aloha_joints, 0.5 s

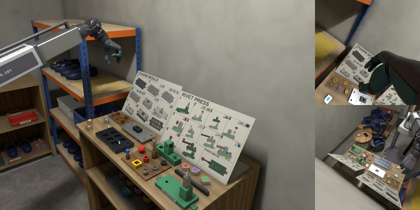R joints -16 108 192 -8 -71 13, 777 193 378, 0 0 -100, 100 5 0, 42, tips 15 16 122, 23 74 123, 6 72 123, -9 31 79, -18 33 70. Torso joints 696. Base. Camera 249 -1068 704, 50 76 -40, 84 -55 1
[-0.272, 1.876, 0.192, -0.145, -1.245, 0.224, 0.45, 0.015, 0.016, 0.122, 0.023, 0.074, 0.123, 0.006, 0.072, 0.123, -0.009, 0.031, 0.079, -0.018, 0.033, 0.070, 0.696, 0.000, 0.000, 0.000]

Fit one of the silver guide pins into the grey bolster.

[-0.267, 1.698, 0.164, -0.137, -1.064, 0.214, 0.24, 0.015, 0.028, 0.122, 0.023, 0.065, 0.123, 0.006, 0.065, 0.123, -0.008, 0.031, 0.078, -0.018, 0.033, 0.070, 0.696, 0.000, 0.000, 0.000]
